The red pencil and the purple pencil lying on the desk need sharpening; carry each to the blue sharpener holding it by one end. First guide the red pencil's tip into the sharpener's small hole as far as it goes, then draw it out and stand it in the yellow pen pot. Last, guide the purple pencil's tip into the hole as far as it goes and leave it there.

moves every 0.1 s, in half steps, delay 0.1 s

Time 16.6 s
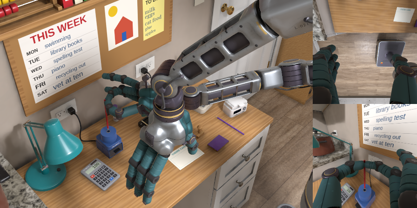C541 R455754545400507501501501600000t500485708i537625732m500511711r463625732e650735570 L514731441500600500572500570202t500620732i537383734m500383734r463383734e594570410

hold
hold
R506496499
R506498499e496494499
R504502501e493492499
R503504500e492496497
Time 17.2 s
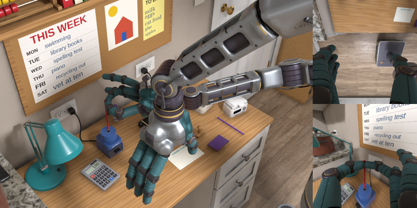C541 R455754545400507501501501600000t500485708i537625732m500511711r463625732e649734571 L514731441500600500572500570202t500620732i537383734m500383734r463383734e594570410

R503508500e494500495
R503508500e494498495
R503506500e495498493
R503506500e495498493
R504506498e494498495
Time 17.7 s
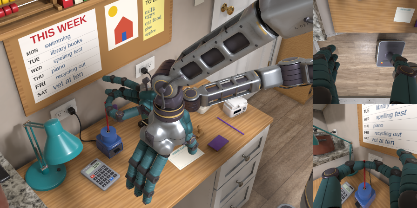C541 R455757545400507501501501600000t500485708i537625732m500511711r463625732e649733570 L514731441500600500572500570202t500620732i537383734m500383734r463383734e594570410

R504506498e494498495
R503506500e494496495
R504506501e492496497
R504508501e492498497
R503508500e492498494
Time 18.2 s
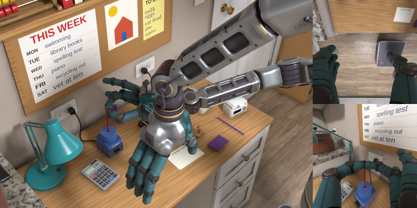C541 R455760545400506501501501600000t500485708i537625732m500511711r463625732e648732571 L514731441500600500572500570202t500620732i537383734m500383734r463383734e594570410

R503506500e492496494
R503504500e494496495
R504506501e492496497
R504506501e491496495
R502506501e492496494
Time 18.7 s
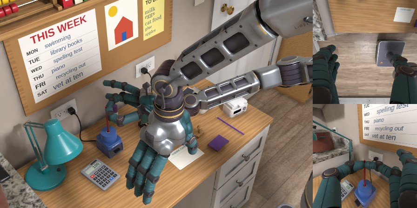C541 R455763545400506501501501600000t500485708i537625732m500511711r463625732e648731570 L514731441500600500572500570202t500620732i537383734m500383734r463383734e594570410

R503506500e489496494
R503506500e491496495
R503506500e492496494
R503494500e497504495
Re498504496
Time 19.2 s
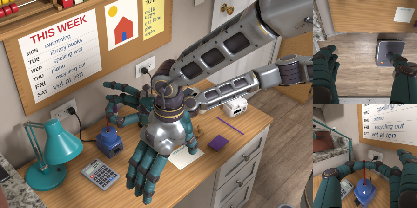C541 R455765545400506501501501600000t500485708i537625732m500511711r463625732e647731570 L515731441500600500572500570202t500620732i537383734m500383734r463383734e594570410

hold
hold
hold
hold
R504498498e494496495
R503500500e492492497
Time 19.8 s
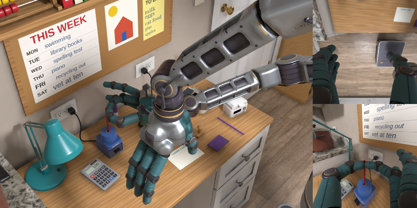C541 R455765545400506501501501600000t500485708i537625732m500511711r463625732e646730571 L514731441500600500572500570202t500620732i537383734m500383734r463383734e594570410

R503500500
hold
hold
hold
hold
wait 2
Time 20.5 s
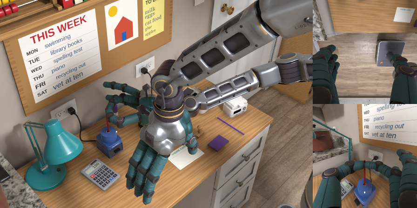C541 R455765545400507501501501600000t500485708i537625732m500511711r463625732e646729571 L515731441500600500572500570202t500620732i537383734m500383734r463383734e594570410

hold
hold
hold
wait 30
R503486500e492480504
R503470500e486454514
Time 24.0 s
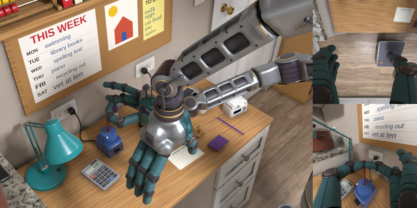C541 R455764545400507501501501600000t500485708i537625732m500511711r463625732e646727572 L514731441500600500572500570202t500620732i537383734m500383734r463383734e594570410

R503446500e479426524
R504432501e481414528
R503420500e483418525
R503414502501502498500e488424521
R519424512501514498500t500513491i500499500m500482490r500499500
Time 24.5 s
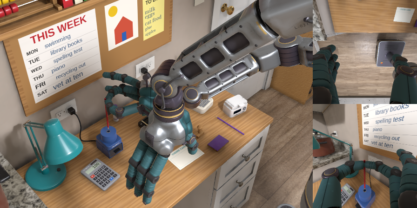C541 R455747545400506502502501600000t500485708i537625732m500511711r463625732e642707579 L515731441500600500572499570202t500620732i537383734m500383734r463383734e594570410

R539438528500528500500
R560456547500530500500
R571466561500528500500
R576474572500524500500
R574480571500522500500
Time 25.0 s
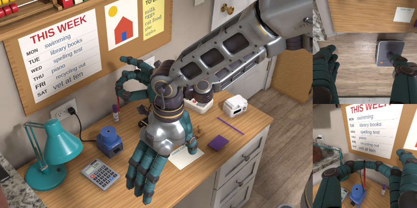C541 R471737559404507526526501597000t500485708i537624732m500511711r463624732e648695588 L515731441500600500572499570202t500620732i537383734m500383734r463383734e594570410

R573482575500520500500
R574484574502518501500
R575486576502518501500e545504530
R575488576502518501500e545506527
R572488577499518502500e547506527
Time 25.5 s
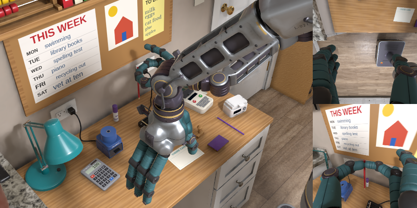C541 R492734579409508541541501591000t500485708i537624732m500511711r463624732e662693598 L515731441500600500572499570202t500620732i537383734m500383734r463383734e594570410

R572488577499518502500
R572490580502518501500
R572492580502518501500
R571492578502518501500
R571492581502518501500e546504519
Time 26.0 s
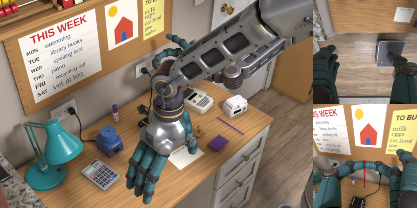C541 R511732600416507554554501584000t500485708i537624732m500511711r463624732e676691605 L514731441500600500572499570202t500620732i537383734m500383734r463383734e594570410

R570494583500518500500e549506518
R567494583500518500500
R567492583502518501500
R566494585502518501500
R565496586500518500500e540502511
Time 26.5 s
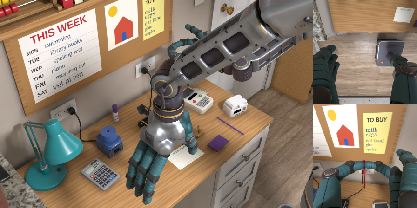C541 R530732622425508566566501575000t500485708i537624732m500511711r463624732e690689610 L514731441500600501572499570202t500620732i537383734m500383734r463383734e594570410

R562496587499518502500e537508508
R559498587499520502500e531508506
R558498588502522501500
R551496591503522500500
R546500594500524500500
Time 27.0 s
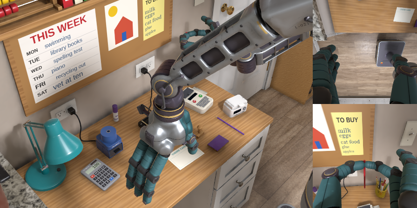C541 R545732647438507578578501563000t500485708i537624732m500511711r463624732e700689612 L514731441500600500572500570202t500620732i537383734m500383734r463383734e594570410

R532502592500528500500
R521504583500530500500e463524489
R506500558500524500500e457526487
R498502534500516500500
hold
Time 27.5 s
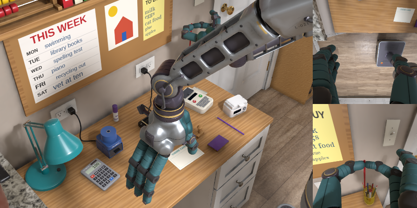C541 R550734667455508589589501545000t500485708i537624732m500511711r463624732e694693611 L514731442500600500572500569202t500620732i537383734m500383734r463383734e594570410

R500496500500504500500
hold
hold
hold
hold
hold
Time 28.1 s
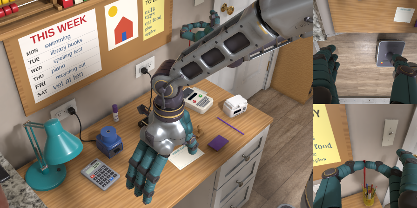C541 R550734667456508590590501544000t500485708i537624732m500511711r463624732e692693610 L514731441500600500572500570202t500620732i537383734m500383734r463383734e594570410

R501496498
hold
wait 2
R500500510
R496504522
R493506528502500501500
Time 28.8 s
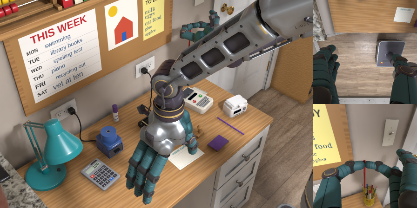C541 R549734668457508590590501543000t500485708i537624732m500511711r463624732e691693610 L515731441500600500572500570202t500620732i537383734m500383734r463383734e594570410

R493508525
R497514513
R502522504
R506544499
R503564500
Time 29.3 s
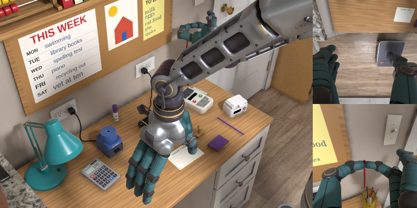C541 R547740673457507590590501543000t500485708i537624732m500511711r463624732e689697609 L514731441500600500572500570202t500620732i537383734m500383734r463383734e594570410

R503576500
R503580500e486554482
R504580498e488556480
R504580498e486552479
R504578498e486548479
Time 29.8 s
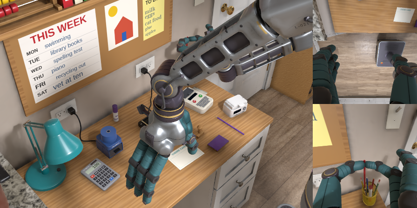C541 R547762672457506590590501543000t500485708i537624732m500511711r463624732e686710604 L514731441500600500572500570202t500620732i537383734m500383734r463383734e594570410

R504574498e486544479
R506562499e488538480
R506548499e490530484
R504532498
R503520500
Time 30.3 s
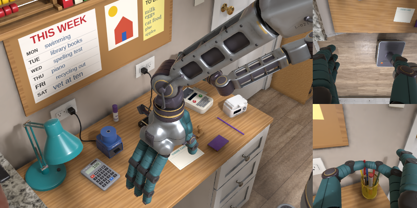C541 R548779672456506590590501544000t500485708i537624732m500511711r463624732e683720599 L514731441500600500572500570202t500620732i537383734m500383734r463383734e594570410

R503506500
hold
R503496500
R502494501498500499500
R503496500
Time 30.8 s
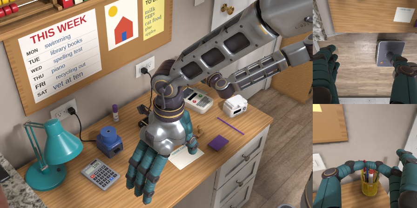C541 R548781672456506590590501544000t500485708i537624732m500511711r463624732e683720599 L514731441500600500572500570202t500620732i537383734m500383734r463383734e594570410

hold
hold
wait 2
R504496501
hold
hold
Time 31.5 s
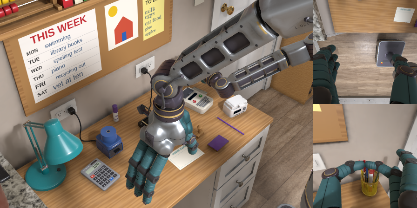C541 R548781672456507590590501544000t500485708i537624732m500511711r463624732e683720599 L514731441500600500572500570202t500620732i537383734m500383734r463383734e594570410

hold
R503498500
R503500500
R503504500
R503504500
R503504500
R503496500
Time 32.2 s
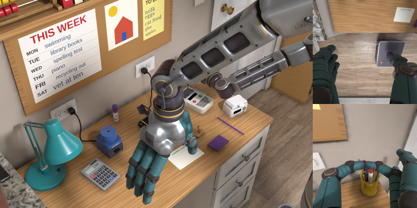C541 R548782672456507590590501544000t500485708i537624732m500511711r463624732e683720599 L514731441500600500572500570202t500620732i537383734m500383734r463383734e594570410

hold
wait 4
Rt500511493m500484491
Rt500505497m500493496
Rt500499500m500501500
hold
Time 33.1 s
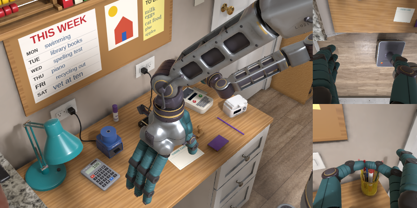C541 R548782672456507590590501544000t500485708i537624732m500511711r463624732e683720599 L514731441500600500572500570202t500620732i537383734m500383734r463383734e594570410

Rt500498500m500502500
Rt500494500i500515493m500506500r500515493
Rt500491500i500522488m500510500r500522488
Rt500493500i500522487r500522487
Ri500521486r500521486
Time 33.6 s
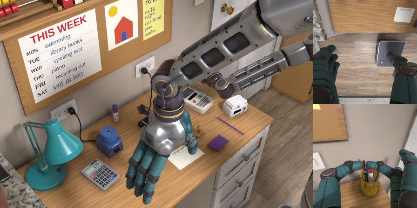C541 R548782672456507590590501544013t500478708i537640724m500519711r463640724e683720599 L514731441500600500572500570202t500620732i537383734m500383734r463383734e594570410

Ri500515489r500515489
Ri500512491r500512491
Ri500509493r500509493
hold
hold
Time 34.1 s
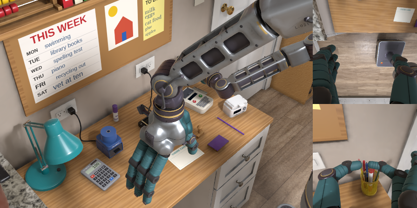C541 R548782672456507590590501544018t500475708i537663708m500522711r463663708e683720599 L514731441500600500572500570202t500620732i537383734m500383734r463383734e594570410

R503482500m500500499
R503468500
R503450500
R504438498503498500500
R514438483507492495500
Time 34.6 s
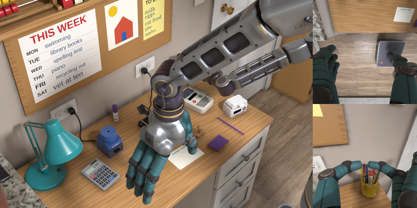C541 R548775672456507590590501544018t500475708i537664707m500522710r463664707e685715602 L514731441500600500572500570202t500620732i537383734m500383734r463383734e594570410

R524448466509484489500
R529460459512478484500
R531466461516474482500
R531474461518472484500e557452524
R532478459516472482500e557452522
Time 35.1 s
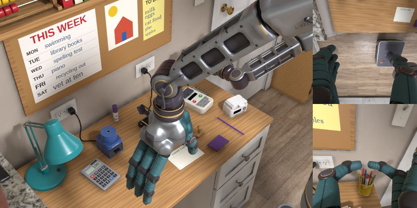C541 R553764663443505582581486557018t500475708i537664707m500522710r463664707e697702609 L515731441500600500572499570202t500620732i537383734m500383734r463383734e594570410

R532482456516472482500e551442520
R533482455518472481500e546440516
R534484453518472481500
R535488452515472481500
R537492450515472481500
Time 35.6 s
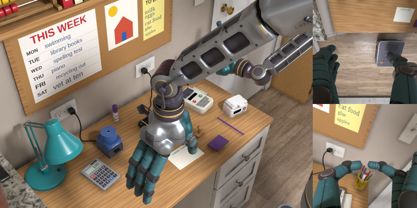C541 R561760649424506565557460572018t500475708i537664707m500522710r463664707e713682615 L515731442500600500572499570202t500620732i537383734m500383734r463383734e594570410

R538492448515472481500
R538494448515472481500
R536494447516470482500
R536496444515470481500
R538496446516472480500
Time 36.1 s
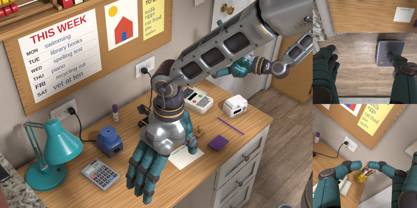C541 R571759634412513545530441575018t500475708i537664707m500522710r463664707e723664615 L515731441500600500572499570202t500620732i537383734m500383734r463383734e594570410

R538496446516472480500
R538498446515470481500
R538498446513470480500
R538498446514472478500
R536498444516472480500
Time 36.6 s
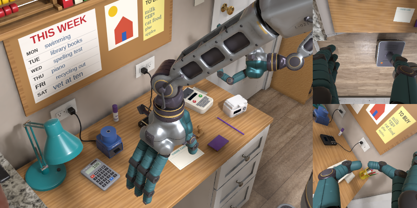C541 R580759619406525524498428569018t500475708i537664707m500522710r463664707e728646612 L515731442500600500572500570202t500620732i537383734m500383734r463383734e594570411

R536500444515470481500
R534498448513470480500
R534498448514470478500
R531498448514472478500
R531498448514472478500
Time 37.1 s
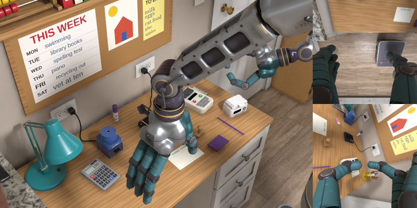C541 R589759603409541506468421553018t500475708i537664707m500522710r463664707e730630606 L515731442500600500572500570202t500620732i537383734m500383734r463383734e594570411

R530498452514472478500
R530500452514470478500
R529500454514470478500
R526502457516472480500
R525502459514472478500
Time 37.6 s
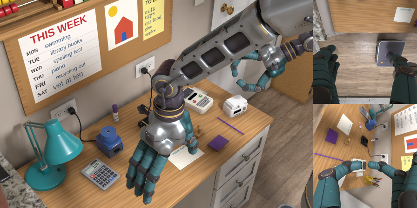C541 R597760590419557491443424530018t500475708i537664707m500522710r463664707e728616600 L515731442500600500572500570202t500620732i537383734m500383734r463383734e594570411

R522504459514472478500
R521506463514472478500
R517508465516472480500
R515510471515476481500
R514510473512478481500
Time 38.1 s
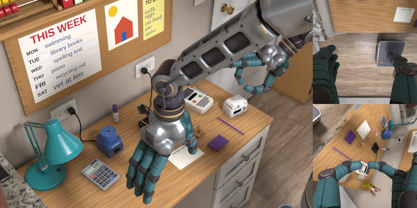C541 R603763580434573482426433502018t500475708i537664707m500522710r463664707e721606594 L515731442500600500572500570202t500620732i537383734m500383734r463383734e594570411

R513512474512478481500
R510514477512478481500
R510518480513478480500
R509522482516478480500
R508526483516476480500
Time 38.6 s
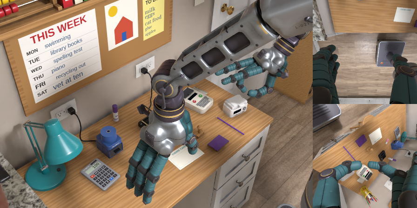C541 R606768574450584478419446479018t500475708i537664707m500522710r463664707e699595582 L514731441500600500572500570202t500620732i537383734m500383734r463383734e594570410

R507534485516474480500
R505542487517474478500
R504550488519474476500e369506433
R503558490520474475500e365516429
R502568491521474476500e360530429
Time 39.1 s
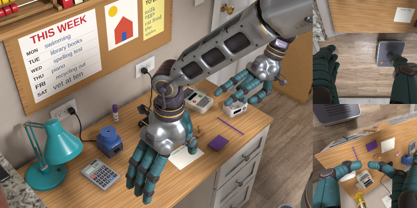C541 R608780570470593480419465453018t500475708i537664707m500522710r463664707e670596570 L514731441500600500572500570202t500620732i537383734m500383734r463383734e594570410

R499576494520474478500e357544423
R501586496518476481500e365562432
R501596496515480484500e384576450
R501598498513488490500
R502594501
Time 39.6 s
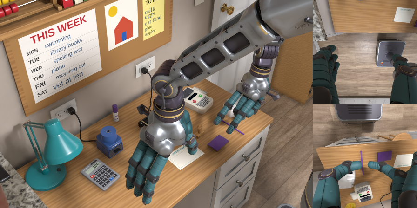C541 R608804569490599488427485433018t500475708i537664707m500522710r463664707e641613559 L514731441500600500572500570202t500620732i537383734m500383734r463383734e594570410

R503572502
R504546501
R502520501
hold
R501498498
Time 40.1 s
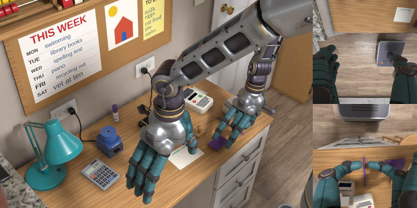C541 R608818569492599491428487432018t500475708i537664707m500522710r463664707e638623563 L515731441500600500572500570202t500620732i537383734m500383734r463383734e594570410

hold
hold
hold
R502500501
R503504500500498500500
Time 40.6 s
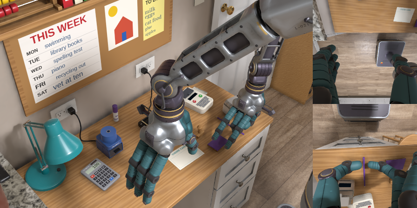C541 R608818569491599491428487432018t500475708i537664707m500522710r463664707e638623564 L514731441500600500572500570202t500620732i537383734m500383734r463383734e594570410

R504506501
R504508501500498503500
R503508500
R503508500
R503506500500500500500
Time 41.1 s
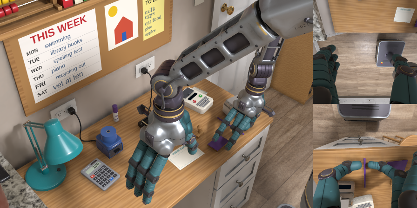C541 R608821569490599491429487431018t500475708i537664707m500522710r463664707e639626567 L515731441500600500572500570202t500620732i537383734m500383734r463383734e594570410

R503506500
R502506501
R502508501
R503498500
hold
